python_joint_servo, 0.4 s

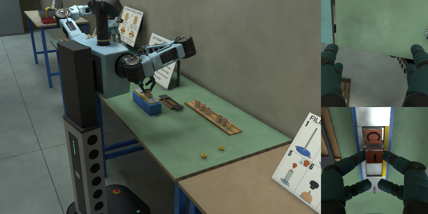R joints 106 15 -104 118 99 -74 -68, 315 15 115, 0 0 -100, -98 21 0, 21, tips 19 -19 130, 19 18 132, -19 13 105, -19 -13 105. L joints 15 118 0 104 -60 98 -77, 364 439 314, 0 0 -100, 0 -100 0, 112, tips 19 66 131, 19 -66 131, -19 -66 131, -19 66 131. Torso joints 710. Base. Camera -736 -1400 826, 57 70 -42, 77 -63 0
right.servo_j([1.848, 0.265, -1.823, 2.056, 1.731, -1.291, -1.195])
right.gripper.move(0.021)
right.move_thumb(0.019, -0.019, 0.130)
right.move_index(0.019, 0.018, 0.132)
right.move_middle(-0.019, 0.013, 0.105)
right.move_ring(-0.019, -0.013, 0.105)
left.servo_j([0.262, 2.055, 0.000, 1.816, -1.042, 1.713, -1.352])
left.gripper.move(0.112)
left.move_thumb(0.019, 0.066, 0.131)
left.move_index(0.019, -0.066, 0.131)
left.move_middle(-0.019, -0.066, 0.131)
left.move_ring(-0.019, 0.066, 0.131)
torso.move(0.710)
base.move(0.000, 0.000, 0.000)

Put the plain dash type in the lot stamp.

right.servo_j([1.830, 0.250, -1.848, 2.052, 1.700, -1.277, -1.190])
right.gripper.move(0.006)
right.move_thumb(0.019, -0.013, 0.129)
right.move_index(0.019, 0.009, 0.129)
